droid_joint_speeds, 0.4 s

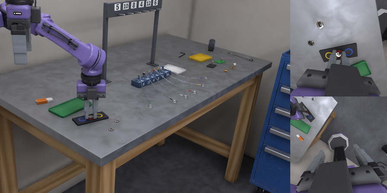R joints 154 23 55 99 114 103 -158, 418 -75 308, 0 0 -100, 0 -100 0, 94. L joints 99 22 66 70 -49 -88 -20, 600 128 21, 0 0 -100, -100 0 0, 17. Torso joints 726. Camera 532 -937 585, 21 88 -41, 98 -20 8

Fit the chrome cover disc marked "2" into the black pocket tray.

[0.00, 0.00, 0.00, 0.00, 0.00, 0.00, 0.00, 0.00, 0.00, 0.00, 0.00, -0.01, 0.00, 0.00, 0.00, 0.71, 0.000]
